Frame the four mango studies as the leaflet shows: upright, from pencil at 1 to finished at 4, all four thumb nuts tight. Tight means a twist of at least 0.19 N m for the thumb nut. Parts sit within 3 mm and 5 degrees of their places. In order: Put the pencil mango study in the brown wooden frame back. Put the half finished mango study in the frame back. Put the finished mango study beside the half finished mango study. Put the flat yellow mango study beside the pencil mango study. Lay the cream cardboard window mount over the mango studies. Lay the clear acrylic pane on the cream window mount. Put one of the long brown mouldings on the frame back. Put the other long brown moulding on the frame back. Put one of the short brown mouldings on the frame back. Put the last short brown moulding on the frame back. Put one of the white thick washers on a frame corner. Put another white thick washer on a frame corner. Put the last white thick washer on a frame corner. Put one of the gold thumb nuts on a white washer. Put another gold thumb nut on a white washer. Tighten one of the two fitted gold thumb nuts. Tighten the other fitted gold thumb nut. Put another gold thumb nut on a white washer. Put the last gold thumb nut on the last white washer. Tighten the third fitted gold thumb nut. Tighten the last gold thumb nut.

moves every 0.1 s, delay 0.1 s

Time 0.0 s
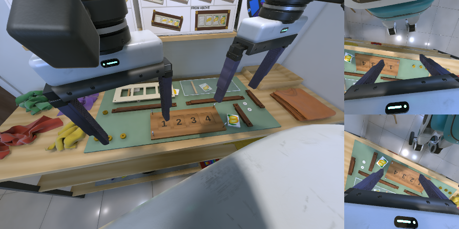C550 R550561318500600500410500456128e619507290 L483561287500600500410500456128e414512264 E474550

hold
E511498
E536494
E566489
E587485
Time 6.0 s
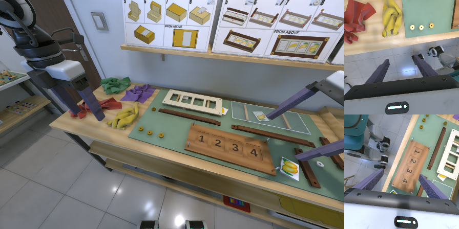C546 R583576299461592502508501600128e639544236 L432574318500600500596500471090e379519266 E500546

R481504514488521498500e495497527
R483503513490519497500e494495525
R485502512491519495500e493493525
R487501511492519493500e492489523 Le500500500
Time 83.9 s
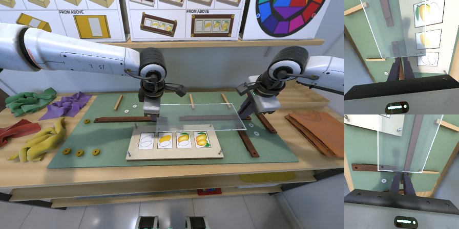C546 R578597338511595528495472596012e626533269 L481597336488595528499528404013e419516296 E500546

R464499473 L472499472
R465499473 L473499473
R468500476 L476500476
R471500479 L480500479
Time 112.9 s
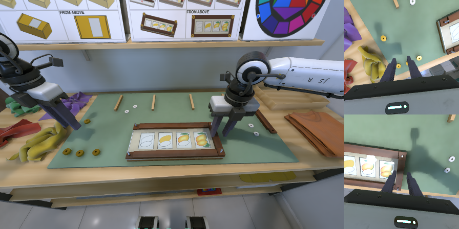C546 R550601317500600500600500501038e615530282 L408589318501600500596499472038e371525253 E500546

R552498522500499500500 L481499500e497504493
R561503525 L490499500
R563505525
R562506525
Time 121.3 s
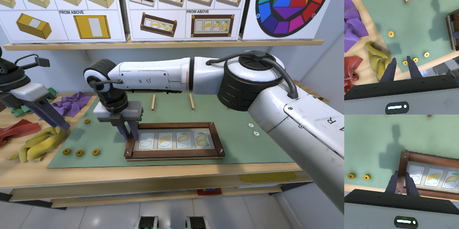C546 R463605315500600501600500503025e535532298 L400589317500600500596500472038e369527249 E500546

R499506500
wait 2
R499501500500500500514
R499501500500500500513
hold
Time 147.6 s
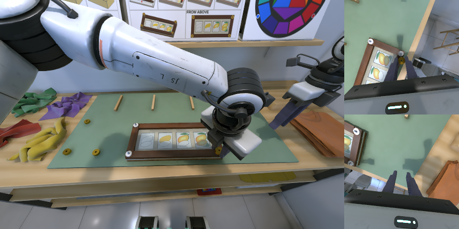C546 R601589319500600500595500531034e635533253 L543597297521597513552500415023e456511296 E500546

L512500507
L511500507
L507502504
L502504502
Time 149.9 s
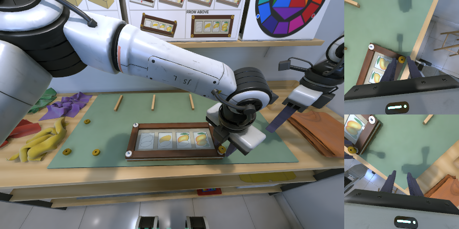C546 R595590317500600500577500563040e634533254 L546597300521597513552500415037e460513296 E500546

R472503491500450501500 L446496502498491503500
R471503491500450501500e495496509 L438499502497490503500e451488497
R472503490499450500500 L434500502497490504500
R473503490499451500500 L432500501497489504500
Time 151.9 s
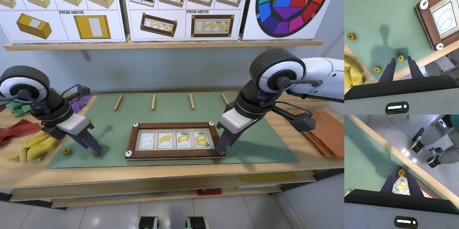C546 R547595300500600500415500448040e619532278 L429604303501600501594500465042e372525255 E500546

hold
hold
hold
hold
L501506500
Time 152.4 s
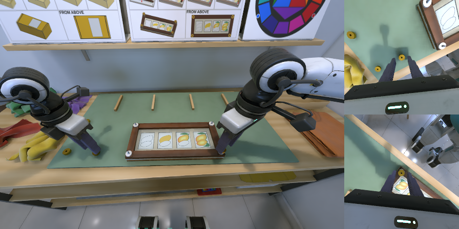C546 R547595300500600500415500448040e619532278 L428604303500600500594500465042e371525254 E500546

L501512500
L500515500
L500516500e499509502
L500513500e498511501
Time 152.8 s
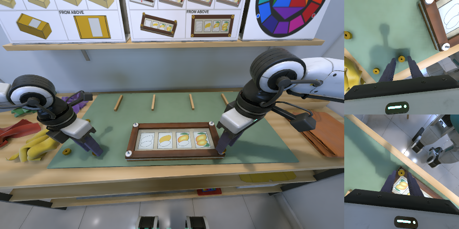C546 R547595300500600500414500448040e619532278 L428609303500600500594500465042e372526255 E500546

L500509500e499509501
hold
hold
hold
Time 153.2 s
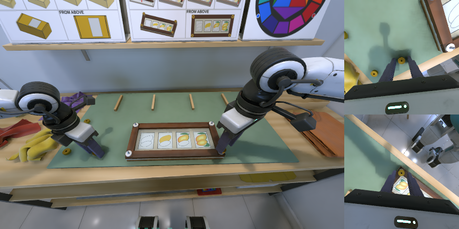C546 R547595300500600500414500448040e619531278 L428612303500600500594500465042e371530256 E500546

L500500500500499500493
hold
L500500500500500500500
hold
hold
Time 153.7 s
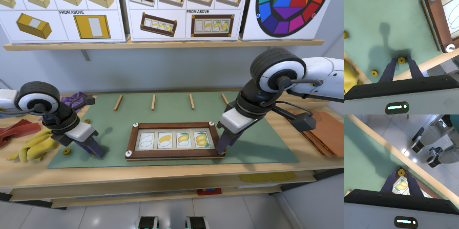C546 R547595300500600500414500448040e619531278 L428612303500600500594500466042e371530256 E500546

L500500500500500500493
hold
L500500500500500500493
hold
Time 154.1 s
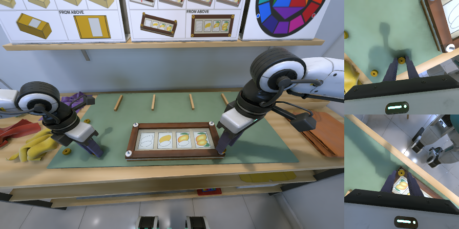C546 R547595300500600500414500448040e619531278 L428612303500600500594500466028e371530256 E500546

L500500500500500500493
hold
L500500500500500500493
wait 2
L503495502500496500500
L508490506500488500500
L519484514500473500500
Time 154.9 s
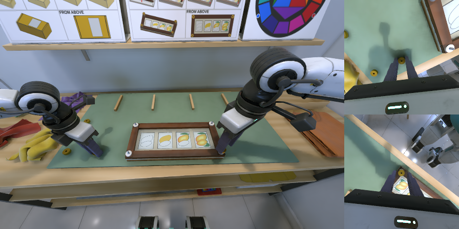C546 R547595300500600500415500448040e619531278 L429612303500600500595500468025e372529256 E500546

L529481521500459500500
L536480525500451500500e528479537
L539480527500446500500e532476536
L539480528501444500500e535478533
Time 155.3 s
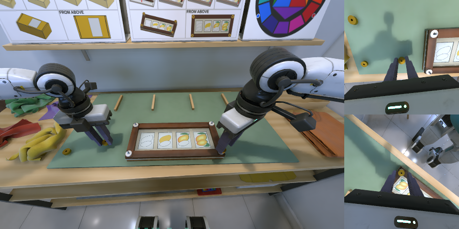C546 R547595300500600500414500448040e619531278 L440604311500600499597500523025e380523269 E500546

L539483528501444500500e536482530
L537489527501447500500e536486527
L534496524501451499500e534489523
L528500519501460499500
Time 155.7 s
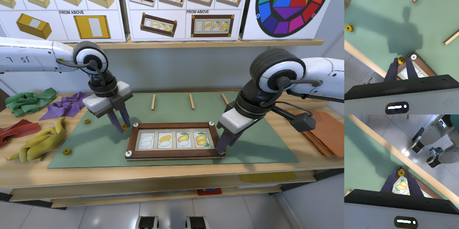C546 R547595300500600500414500448040e619531278 L457597323499600500550501587025e396514282 E500546

L521501515500469499500
L514502511500479500500
L508501507501487500500
L504500503501494500500
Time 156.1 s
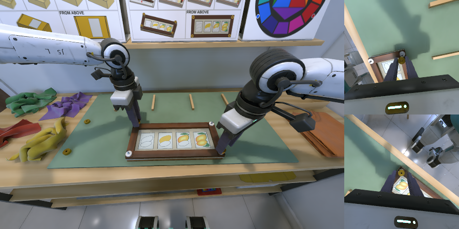C546 R547595300500600500415500448040e619532278 L466598330500600499503501600025e406513289 E500546

hold
hold
hold
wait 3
L495500500
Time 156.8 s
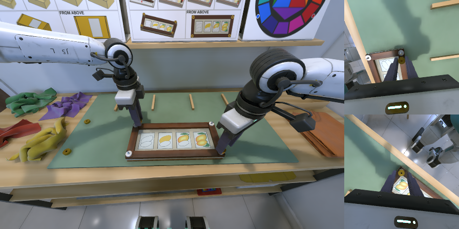C546 R547595300500600500414500448040e619532278 L467598331500600500498500600025e407512289 E500546

L490500500
L488500500
L489500500
L494501500
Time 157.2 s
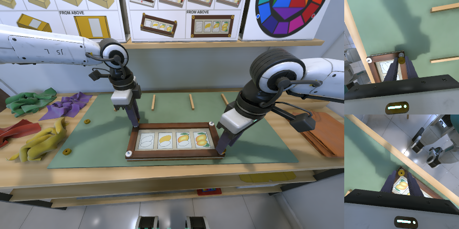C546 R547595300500600500414500448040e619532278 L464598331500600500498500600025e405513288 E500546

L498503500
L500506500
L500508500
L500508500
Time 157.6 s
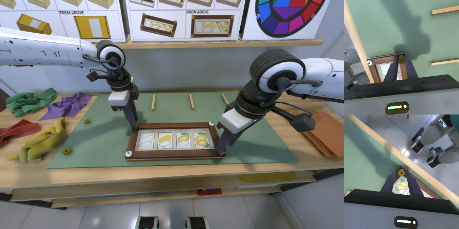C546 R547595300500600500414500448040e619532278 L462599331500600500498500600025e404514288 E500546

L500507500
L500504500
hold
hold
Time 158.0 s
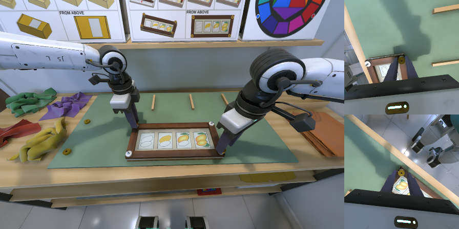C546 R547595300500600500414500448040e619532278 L463602331500600500498500600025e404515288 E500546

R500504501500496500500
R500508501500492500500
R500512501500491500500
R500514500500493500500
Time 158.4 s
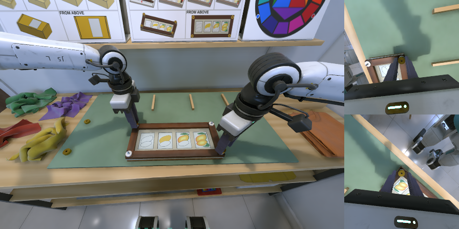C546 R547597300500600500419500442040e619533278 L463602331500600500498500600025e404515288 E500546

R501512500500496500500
R500508500
hold
hold
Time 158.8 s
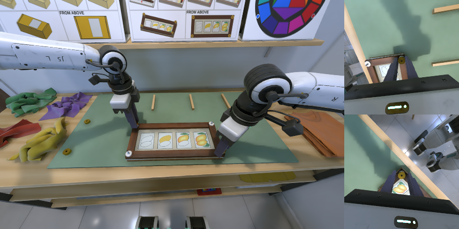C546 R547602300500600500422500438040e619535278 L463602331500600500498500600025e404515288 E500546

hold
R500500500500500500460
hold
hold
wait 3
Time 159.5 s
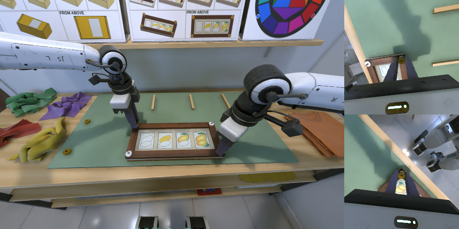C546 R547602300500600500422500438024e619535278 L463602331500600500498500600025e404515288 E500546

hold
hold
R500500500500523500500 L500502500500524500490
R500500500500547500500 L500502500500548500500
R500500500500555500500e499495500 L500502500500557500500e498507501
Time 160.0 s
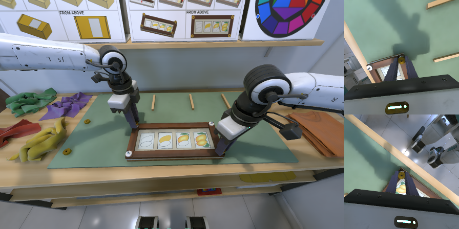C546 R547602300500600500409500458023e619535278 L463602331500600500522500598025e403515288 E500546

R500500500500556500500 L500502500500557500500
R500500501500556500500 L500501500500558500500
R500500501500556500500 L500501500500558500500
R500500500500556499500e499496501 L500501500500558500500
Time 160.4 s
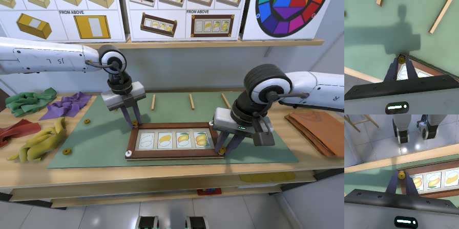C546 R547602300500600500408500539023e619534278 L463601331500600500588500547025e402518289 E500546

R500500500500556500500 L500501500500558500500
R500500500500556500500 L500501500500557500500e499505501
R500500500500556500500 L500501500500557500500
R500500500500556500500e499496500 L500501500500558500500
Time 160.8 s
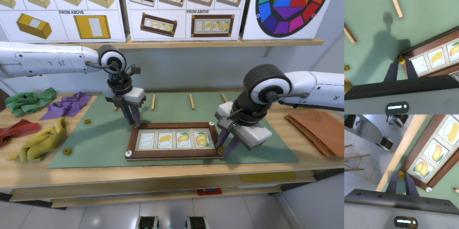C546 R547602300500600500468500595023e619533278 L462601331500600500593500464025e401521289 E500546

R500500500500556500500 L500501500500558500500
R500500500500556500500 L500501500500557500500
R500500500500556500500e499496500 L500501500500557500500e500504501
R500500500500556500500 L500501500500557500500
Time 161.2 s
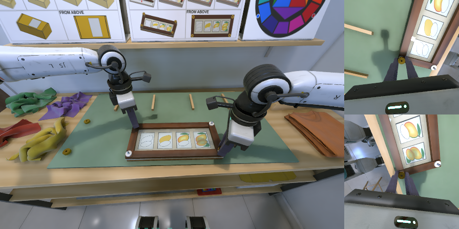C546 R547602300500600500549500587023e619532278 L462601331500600500533500406025e400524289 E500546

R500500500500556500500 L500501500500557500500
R500499500500556500500 L500501500500558500500
R500499500500556500500e499494500 L500501500500558500500e501504501
R500499500500556500500 L500501500500557500500
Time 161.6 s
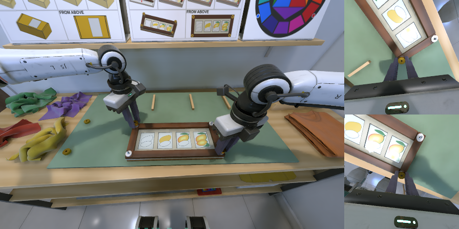C546 R547602300500600500598500522023e619531278 L462601331500600500450500413025e400527290 E500546

R500499500500556500500 L500501500500557500500
R500499500500556500500 L500501500500557500500
R500499500500556499500e499495500 L500501500500557500500e499502500
R500499500500556500500 L500501499500558500500
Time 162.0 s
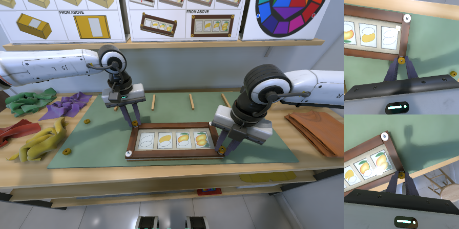C546 R547602300500600500581500442023e619529278 L462601331500600500402500481025e400529290 E500546

R500499500500556500500 L500501499500558500500
R500499500500556499500e498494501 L500501500500557500500
R500499500500553500500 L500501500500553500500
R500499500500533500500 L500501500500534500500
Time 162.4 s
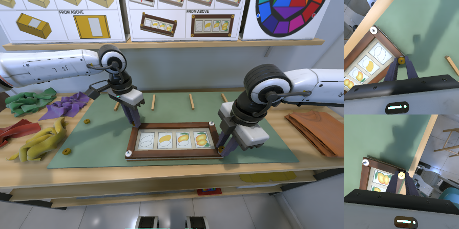C546 R547602300500600500511500401023e618527278 L462601331500600500421500562025e400530290 E500546

hold
R500499500500502500500
hold
hold
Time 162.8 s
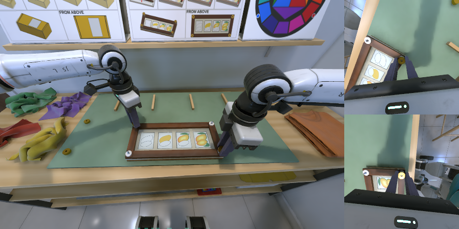C546 R547602300500600500491500400023e618527277 L462601331500600500435500576025e400531290 E500546

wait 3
R500498500
hold
hold
R500498500500500500515 L500501500500500500514
R500498500500500500513 L500501500500500500511
hold
hold
R500500500 L500500500
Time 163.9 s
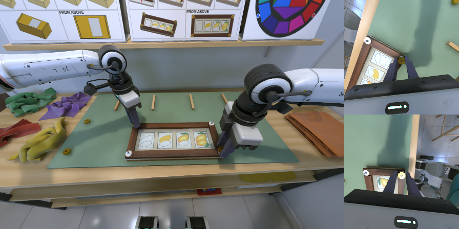C546 R547601300500600500491500400038e618527277 L462602331500600500436500577037e400531290 E500546

hold
R500500500499487500500 L500499500500487500500
R500500500499465500500 L500500500500465500500e500494499
R500500500500450500500 L500500500500450500500
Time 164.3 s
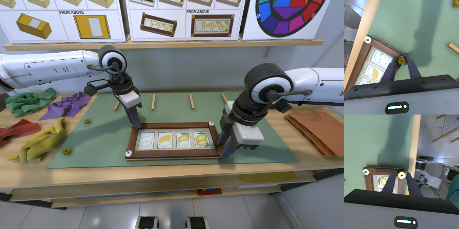C546 R547601300500600500499500400036e618527278 L462602331500600500430500571036e400531290 E500546

R500501500501446500500e500501500 L500500500500446500500
R500501500500445500500 L500500500500445500500
R500500500500445500500 L500500500500445500500
R500500500500445500500 L500500500500445500500
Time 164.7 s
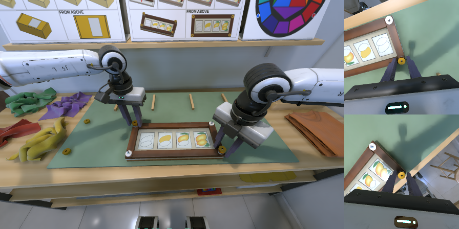C546 R547601300500600500570500428036e618528278 L462602331500600500400500501036e400529290 E500546

R500500500500445500500e501502500 L500500500500444500500e500494499
R500500500500444500500 L500500500500444500500
R500500500500444501500 L500500500500445500500
R500500500500445501500 L500500500500445500500
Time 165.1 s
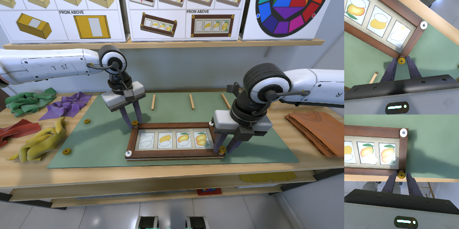C546 R547601300501600500600499503036e618529278 L462602331500600500432500427036e400527290 E500546

R500500500500445500500e500500500 L500499500501445500500e501493499
R500500500500445500500 L500499500501445500500
R500500500500445500500 L500500500500445500500
R500500500500445500500 L500500500500445500500
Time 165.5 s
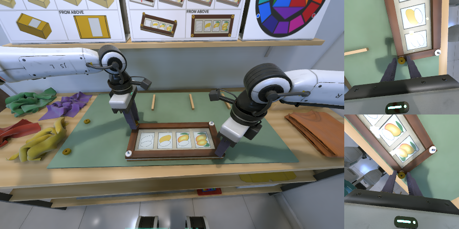C546 R547601300500600500565500576036e619531278 L462602331500600500508500400036e400525290 E500546

R500500500500445500500e500501501 L500500500500445500500e502493499
R500500500499445500500 L500500500500445500500
R500500500499445500500 L500500500500445500500
R500500500500445500500 L500500500500445500500
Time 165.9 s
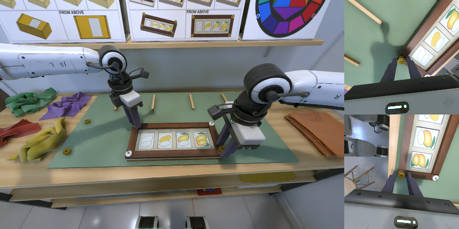C546 R547601300500600500488500599036e619532278 L462602331500600500579500438036e401523289 E500546

R500500500500445500500e501501499 L500500500501445500500e501493499
R500500500500444500500 L500500500501444500500
R500500500500444500500 L500500500500444500500
R500500500500445500500 L500500500500445500500e503492499
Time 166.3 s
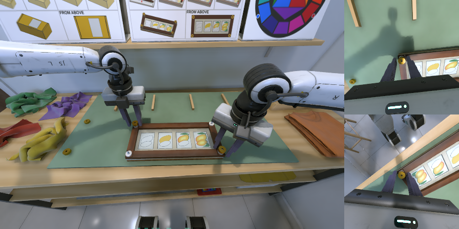C546 R547602300500600500419500558036e619533278 L462602331500600500599500517036e402520289 E500546

R500500500500445500500 L500500500500445500500
R500500500500445500500e500500500 L500500500500445500500
R500500500499445500500 L500500500500445500500
R500500500500454500500 L500500500500454500500
